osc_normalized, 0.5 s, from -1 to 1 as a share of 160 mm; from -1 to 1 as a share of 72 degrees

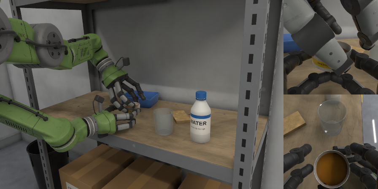R 502 -181 90, 8 -63 -77, -99 -12 -1, 58, tips 18 -37 146, 18 37 146, -18 37 146, -18 -37 146. L 496 -170 51, 97 -25 -5, -25 -97 0, 49, tips 18 32 146, 18 -33 146, -18 -5 139, -18 5 140. Camera -91 -627 338, 79 55 -28, 56 -83 -5

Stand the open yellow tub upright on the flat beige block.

[0.000, 0.000, 0.000, 0.000, 0.000, 0.000, 1.00, 0.000, 0.158, -0.058, 0.000, -0.232, -0.097, 0.000, -0.236, -0.098, 0.000, 0.235, -0.099, 0.000, 0.000, 0.000, 0.000, 0.000, 0.000, 0.45, 0.000, 0.060, 0.039, 0.000, -0.084, 0.053, 0.000, -0.069, 0.045, 0.000, 0.069, 0.045]
